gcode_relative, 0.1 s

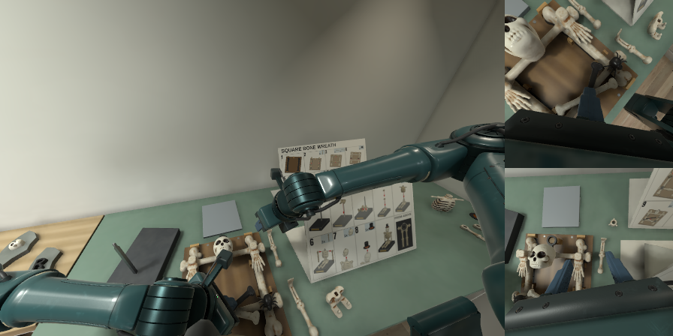R 411 -147 179, 45 10 -89, 25 -97 2, 61. L 276 -10 92, 22 -39 -89, -88 -47 0, 0. Base. Camera 115 -22 571, 81 -21 -55, -25 -97 0

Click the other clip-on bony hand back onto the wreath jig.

T2 G91 G1 X0.2 Y-0.2 Z-2.6
